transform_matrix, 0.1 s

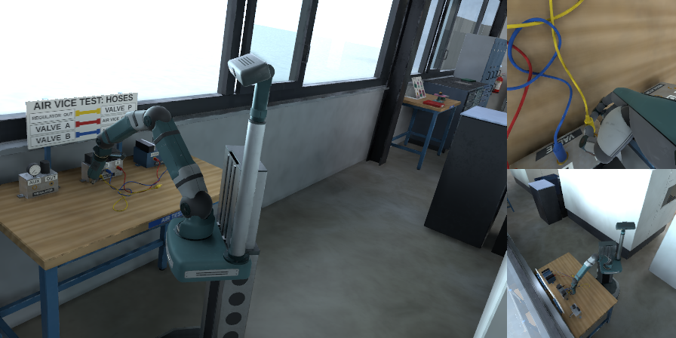R 413 -539 41, -9 -79 -61, 55 47 -69, 4, tips 18 33 106, 19 58 108, 6 45 63. Base. Camera 319 1305 861, -30 -88 -36, -95 27 15
matrix: -0.827 0.554 -0.092 0.413 0.399 0.465 -0.790 -0.539 -0.395 -0.690 -0.606 0.041; gripper: 0.004; thumb: 0.018 0.033 0.106; index: 0.019 0.058 0.108; middle: 0.006 0.045 0.063
base: 0.000 0.000 0.000

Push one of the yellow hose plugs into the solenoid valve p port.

matrix: -0.827 0.554 -0.093 0.415 0.399 0.463 -0.791 -0.543 -0.395 -0.692 -0.604 0.041; gripper: 0.000; thumb: 0.019 0.042 0.102; index: 0.020 0.049 0.103
base: 0.000 0.000 0.001
